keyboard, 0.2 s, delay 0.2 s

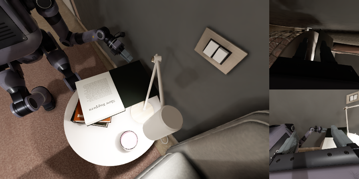R -451 181 161, 67 9 73, 72 15 -68, 94. L -20 578 541, 73 50 -48, 23 -83 -51, 38. Camera 1142, 1 87 50, 100 -2 0

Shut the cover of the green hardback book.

L> d7 r4 s16 j1
